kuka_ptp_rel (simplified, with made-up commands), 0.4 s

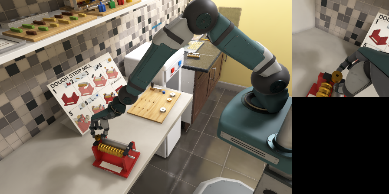R joints -43 43 101 -6 37, 512 464 985, -10 40 -91, 97 24 0, 12, tips 7 30 123, 17 69 126, 6 45 63. Torso joints 722. Base. Camera -51 699 1585, 59 -55 -59, -72 -69 -8

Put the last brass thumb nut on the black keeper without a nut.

PTP_REL {A1 -0.11, A2 -0.25, A3 0.06, A4 0.18, A5 0.07}
GRIP(19.2)
SET_thumb({thumb_x 5.8, thumb_y -3.2, thumb_z 1.1})
SET_index({index_x -2.2, index_y 0.7, index_z -0.5})
SET_middle({middle_x 0.0, middle_y -0.3, middle_z 9.3})
